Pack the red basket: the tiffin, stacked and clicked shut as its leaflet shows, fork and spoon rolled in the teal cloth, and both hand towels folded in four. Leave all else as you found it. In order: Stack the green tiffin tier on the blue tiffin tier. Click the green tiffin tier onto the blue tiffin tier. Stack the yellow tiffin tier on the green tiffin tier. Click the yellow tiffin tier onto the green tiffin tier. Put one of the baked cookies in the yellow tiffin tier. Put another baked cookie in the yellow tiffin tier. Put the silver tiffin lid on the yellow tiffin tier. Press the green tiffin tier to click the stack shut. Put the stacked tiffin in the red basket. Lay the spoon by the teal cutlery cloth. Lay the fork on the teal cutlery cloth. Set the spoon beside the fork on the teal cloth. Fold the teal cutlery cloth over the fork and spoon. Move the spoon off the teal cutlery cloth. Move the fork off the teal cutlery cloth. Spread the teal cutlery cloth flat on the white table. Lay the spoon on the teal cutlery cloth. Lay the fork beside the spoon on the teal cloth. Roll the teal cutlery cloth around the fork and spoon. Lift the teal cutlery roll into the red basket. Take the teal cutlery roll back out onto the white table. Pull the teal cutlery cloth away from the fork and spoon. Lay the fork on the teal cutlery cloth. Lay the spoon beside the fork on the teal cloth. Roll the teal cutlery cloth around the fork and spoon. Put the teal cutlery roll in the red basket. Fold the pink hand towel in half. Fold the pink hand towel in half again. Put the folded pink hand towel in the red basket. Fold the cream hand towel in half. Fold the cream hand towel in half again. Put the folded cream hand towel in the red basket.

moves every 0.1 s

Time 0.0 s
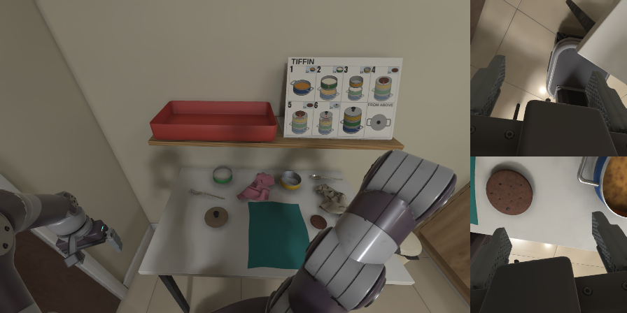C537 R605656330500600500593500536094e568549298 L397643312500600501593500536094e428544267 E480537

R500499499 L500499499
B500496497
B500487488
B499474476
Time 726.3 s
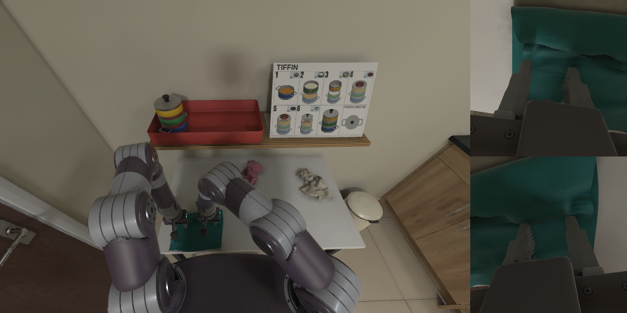C548 R471712331497600503600503507038e494592311 L436712329499600504600501507039e438586323 E500548

R504484485499500499495 L499484485499500500495
R507485482499500499500 L498485481
R509487480499500498495 L497487480498500499495
R510490478498500498500 L497490479498500499500
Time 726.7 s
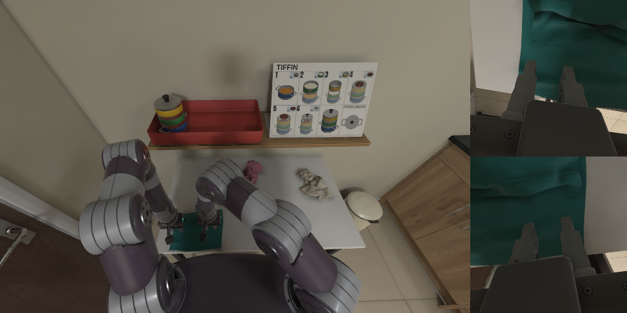C548 R474707323499600502600501507028e494585307 L435706322500600503600500507029e436580320 E500548

R510492477498500499497 L497492477498500500497
R510495478 L497494476
R509497478499500499500 L497497476499500500500
R508500477 L498500476
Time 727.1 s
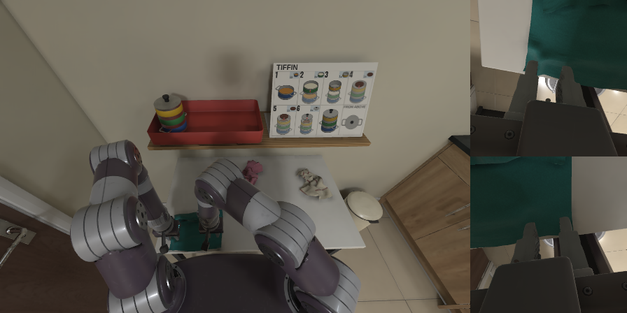C548 R478705315500600500600500507025e494581303 L433704312500600501600500507026e432578316 E500548

R507502479 L498502476
R505503483 L499503481
R504503487 L500503486
R502502493 L501501492
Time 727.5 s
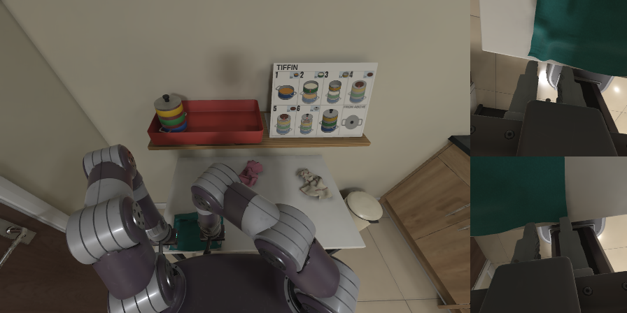C548 R480706308500600500600500507025e493581300 L433706305500600501600500507026e429580314 E500548

R502500497
hold
hold
hold
hold
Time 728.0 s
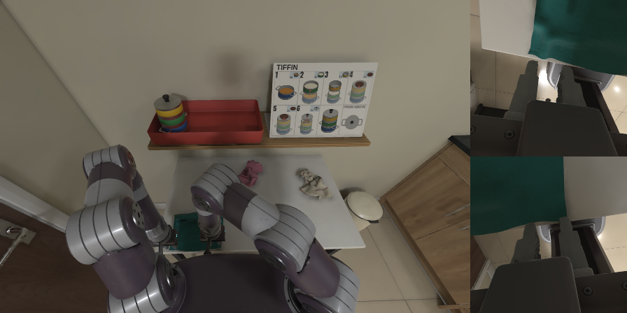C548 R480706308500600500600500507025e492581300 L433706305500600501600500507026e429580314 E500548

R501503497500501500500 L499503498
R502507495 L498507497499501500500
R502511494500502500500 L498511496499502500500
R502515493501502501500 L498514497500502500500
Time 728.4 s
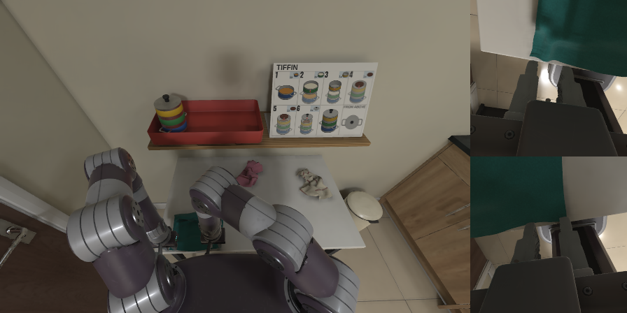C548 R480710306500600500600500504025e491584300 L432710304500600500600500505026e427583315 E500548

R502517494501502501500 L499516497500502500500
R501516496 L500516498
R501513497 L501513499
R501510498500500500500 L501509500
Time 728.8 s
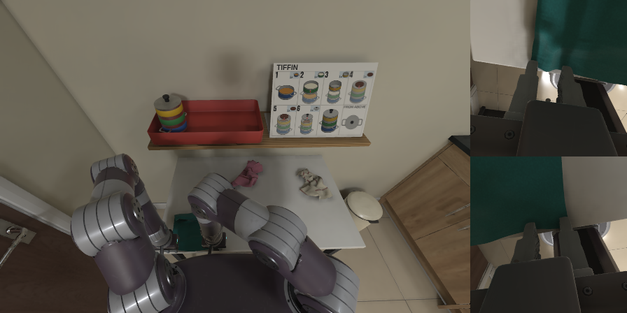C548 R481717305500600500600500503025e489590300 L432716304500600500600500504026e425591316 E500548

R501505499
L501500499
hold
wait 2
R501500500 L501500499
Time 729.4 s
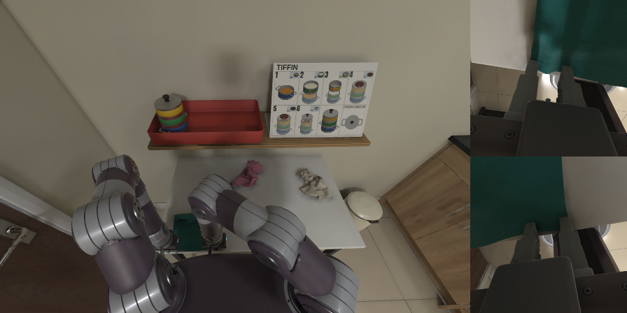C548 R481718305500600500600500503025e489591300 L432717304500600500600500504026e425592317 E500548

R501501499 L501501499
R501502499 L501502499
R501502499
R501502500 L500501499
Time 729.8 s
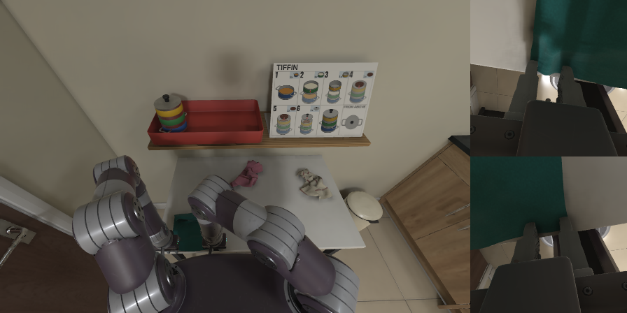C548 R481719305500600500600500503025e489592300 L432718304500600500600500504026e425593317 E500548

R500501499500500500493 L501501500500500500493
R499501499 L502501500
R498501499500500500494 L503500499500500500493
R498502499 L504499499
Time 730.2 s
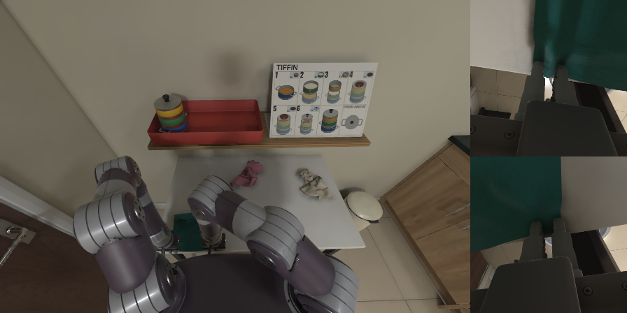C548 R480719305500600500600500503012e488593300 L432718304500600499600500504014e425594317 E500548

R498502499500500500494 L504500499500500500493
R497502499500500500494 L505501499500500500493
R496502499500500500495 L505502499500500500495
R496501500 L504502499
